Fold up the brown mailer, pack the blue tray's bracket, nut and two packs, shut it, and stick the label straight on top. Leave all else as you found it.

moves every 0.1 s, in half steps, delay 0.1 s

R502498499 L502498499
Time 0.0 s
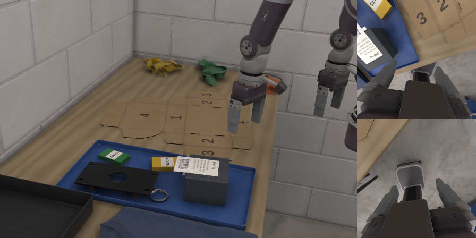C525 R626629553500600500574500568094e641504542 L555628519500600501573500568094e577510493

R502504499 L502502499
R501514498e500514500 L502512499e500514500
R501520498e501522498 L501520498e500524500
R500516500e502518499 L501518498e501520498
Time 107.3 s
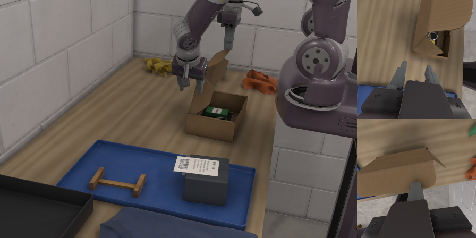C525 R552600607500600500531500595000e593491586 L518617558514585551594505465046e549516505

R550570484 L501502498514534516500
R527566492 L498504499513532514500
R498554501 L498502501508520508500
R480540507
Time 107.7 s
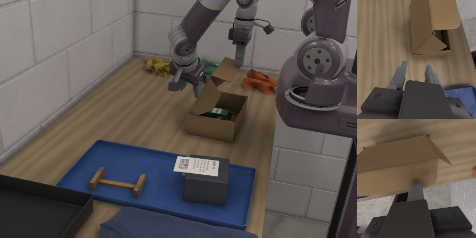C525 R561614604499600500531500595000e589494589 L518618558518581555581520445046e548520504

R466522510
R462508513
R462500513
R472494513
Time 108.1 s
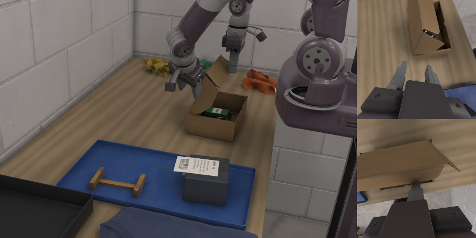C525 R555619606500600500531500595000e581499593 L518618558518581556579522443046e547520504

R515478514499498502500 L501500498
R560464524499496504510
R571468553495488511500 L504498499
R555484584489480518511
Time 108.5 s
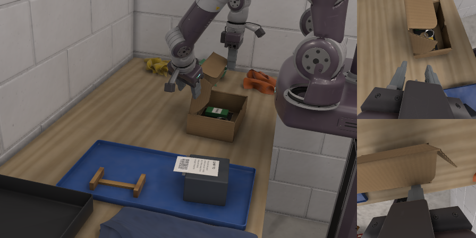C525 R557616610499600499530501595010e586496593 L517619558519581556579521443046e547520504

R531500603486476523500
R512512604483474527512
R477532587477474531500
R444548566471476534511
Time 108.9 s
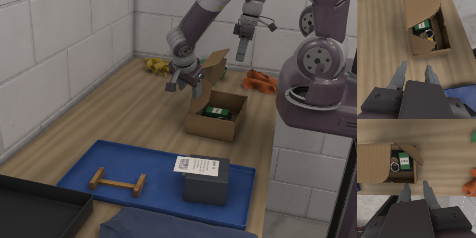C525 R565615629484598487513515598033e594499606 L518618558518581556579522443046e547520504

R423560548468476535500
R422558538471480534500
R449538522482488522500
R480512507
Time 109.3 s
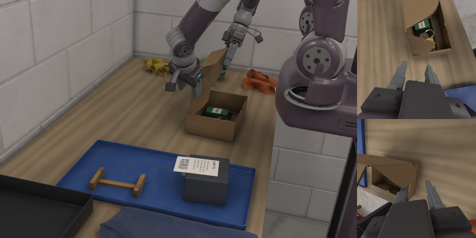C525 R551627640467586462491538592044e588519628 L518618558518581556579522443046e547520504

hold
hold
hold
hold
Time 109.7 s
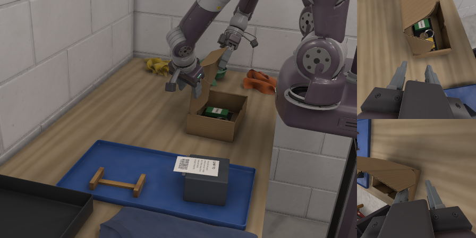C525 R548628641465584459488540591044e587522630 L518618558518581556579522443046e547520504

R499498502
R499498502
hold
R501498498
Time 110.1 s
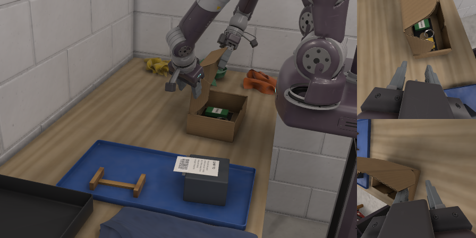C525 R548628641464584459488540591044e587523630 L518619558518581556579521443046e547520504

hold
hold
R516494517
R528490536
R511490544498500499500
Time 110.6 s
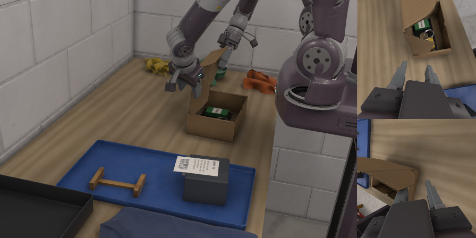C525 R549628643464584459488540591044e588523631 L518619558518581556579521443046e547520504

R482494539
R456496518
R445496496
R452492469
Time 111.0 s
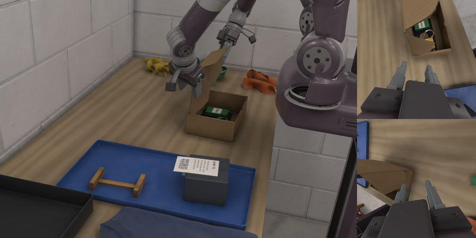C525 R547627650465583458488541591044e587526634 L518618558518581556579521443046e547520504

R468490455
R484490465
R496494484
hold
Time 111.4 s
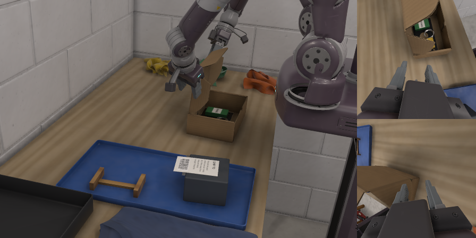C525 R539626644465584458488540591044e583524630 L518618558518581556579522443046e547520504

hold
hold
hold
R503496495
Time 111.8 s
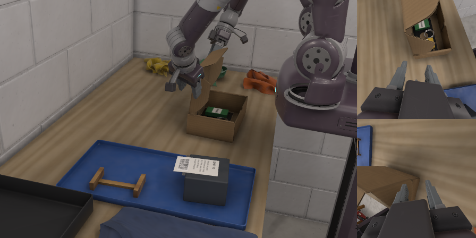C525 R539626644465584458488540591044e583524630 L518619558518581556579521443046e547520504

R504496493
hold
hold
hold
R524500494502500501500 L508498527
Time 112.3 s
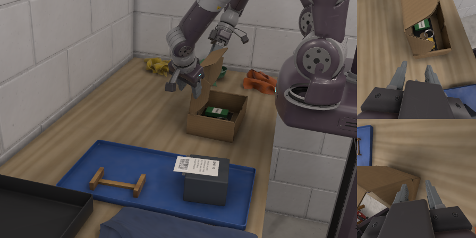C525 R539626643465584458488540591044e583524630 L518618558518581556579521443046e547520504

R544504489 L513498553500502500500
R546504481 L516498556
R536502472 L514498541
R528500462 L513498528502500501500
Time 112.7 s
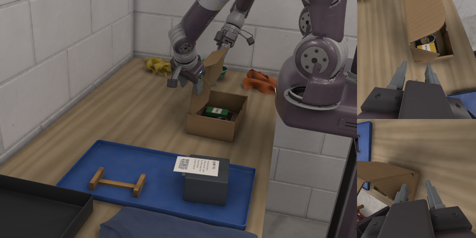C525 R546626642464584459488540591044e586522630 L520619566519581555579521442046e548521508

R524502455 L513500522
R518508453500498500500 L512500518
R511512457 L515500514
R509512459 L522504512
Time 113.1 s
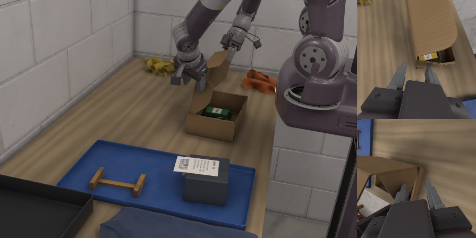C525 R551628634464584459488539591044e588519627 L522619572519581556579521442046e549522511

R506512462 L527508509
R503508474 L519504505
hold
hold
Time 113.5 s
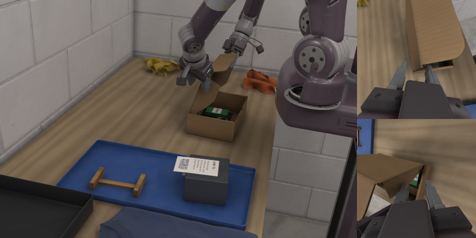C525 R552630627464584459488539591043e588519625 L526620574519581556579521442046e551522513

R501498496
R503500495 L505502497
R513510491e499504510 L523512491
R524522488 L540524488
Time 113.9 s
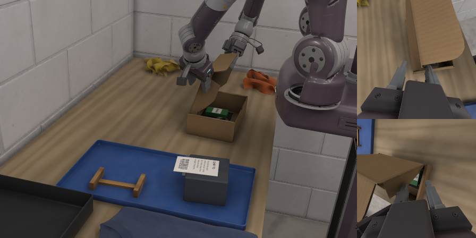C525 R552630627464584459488540591043e588519625 L526620574519581556579521442046e551522513

R532532490 L545534485
R532538490 L539540483
R529544493 L530544481
R524544496 L521542483
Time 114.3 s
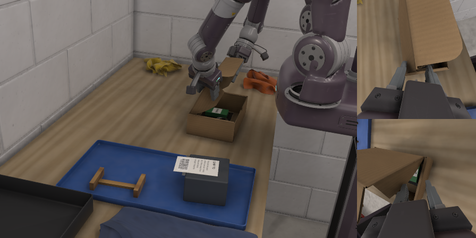C525 R557637625464584459488540591043e589523628 L534627572519580556579522442047e554524512

R515528498 L512528487
hold
L505502495
hold
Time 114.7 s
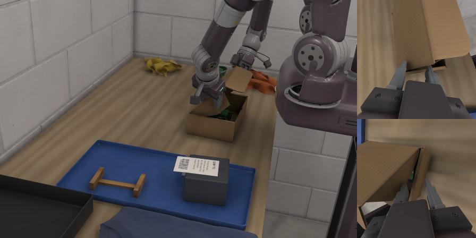C525 R561643625464584459488540591043e590528631 L536632570518580556579522443047e554528512

hold
R492468506495514480479
R479438515490530460460
R471418517491534448471
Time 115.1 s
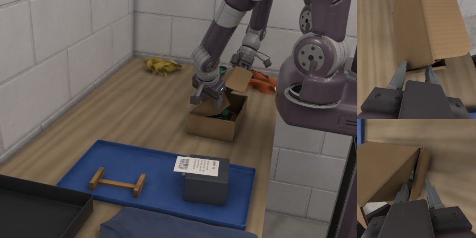C525 R560641625467585459493541591029e589526630 L536632570518581556579522443047e554528512

R467414506491530448500
R458408479494516453500
R451412448497502462500
R455444420499494471500
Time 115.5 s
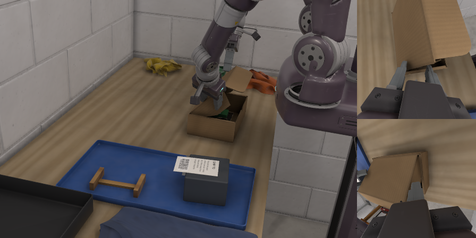C525 R553624626490590458525543587000e581513621 L536632570518581556579522442047e554528512

R468484407499494479500
R494514420499496487500
R516526444500498494500 L505498495498500499500
R529528468 L511486472494498500500
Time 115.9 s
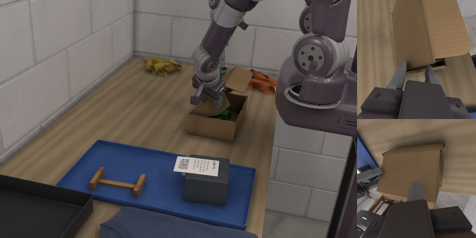C525 R546619610507591459529537588000e573509609 L536632570518581556579522442047e554528512

R532526481 L522472448485496500483
R525518490 L547460440471488499500
R517512492 L570452452462482496474
R510506494 L587454481454476494500
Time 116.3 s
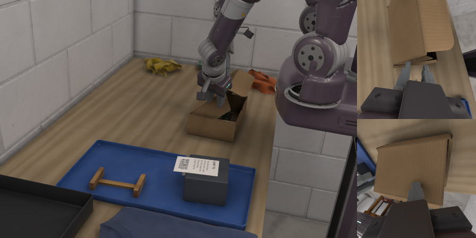C525 R552624606508591459529537588000e573510609 L541628562516586548581516444030e559519509

L594460512452472494491
L586474551456474495500
L574490587462476496500
L559510606474482497500
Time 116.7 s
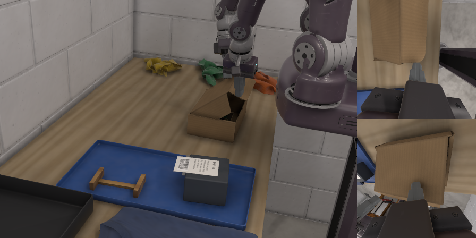C525 R553625605508591459529537588000e573511610 L559620563513597522591497458000e567504521

L545524605485488500500
L529520572494494500500
L514508533
hold
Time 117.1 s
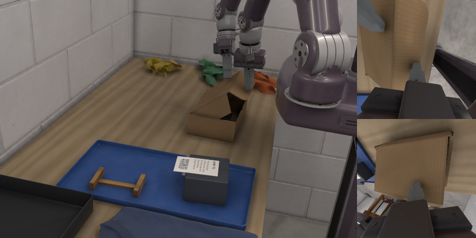C525 R553625605508591459529538588000e573511609 L569624583512599508594492468000e572511539

hold
hold
hold
hold
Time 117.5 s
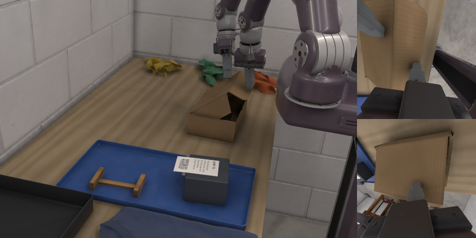C525 R553625605508591459529538588000e573511609 L569624584512599509594491468000e572511539

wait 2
R502500499 L496518499
R504500499500498500500 L491540502501498502500
R507502498 L487548503504498509500
R509506496 L483544504505498514500
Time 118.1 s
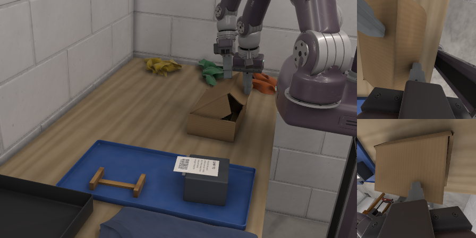C525 R553625605508591459528538588000e573511610 L568629585511599509595493468000e571514541

R512510495 L483542504506498516500
R514514493 L483542504506498516500
R514520493 L489542501505500514500
R517524492 L496540499503500511500
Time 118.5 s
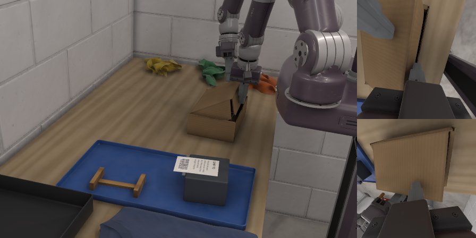C525 R556628605508591459528538588000e572512611 L564638586500599513595504470000e572520545

R517526492 L501528498
R514528493 L505510495
R512532495 L514490485501500498500
R514538493 L522472473498500493500
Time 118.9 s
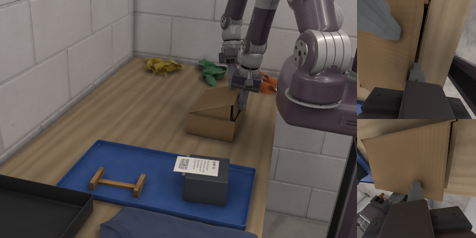C525 R559634604508591458528538588000e571515613 L565643585496599514595508470000e573524548

R512544493 L518454447494502484500
R512546495 L509442426493502478500
R507540496 L490442411495502480500
R505528497 L477452412495502486500
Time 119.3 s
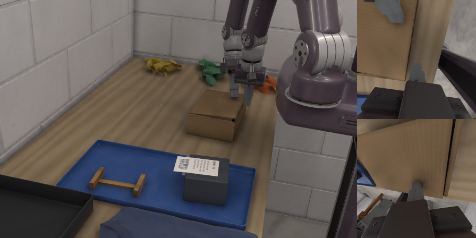C525 R561643603508591458528538588000e569522616 L568634574507599511595496469000e571515541

R503514497 L482470442496502491500
L494488476
hold
hold
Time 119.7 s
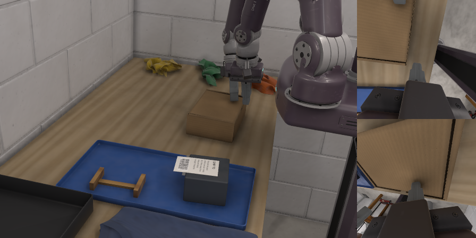C525 R561646603508591459528538588000e568525617 L564629564513599510594491468000e567509531

R505474514499502504500 L467478444489496493510
R505444530500506508500 L432458389479492486520
R501436537501508511500 L410458363476490481500
R494448538505506512500 L401474363478492480511
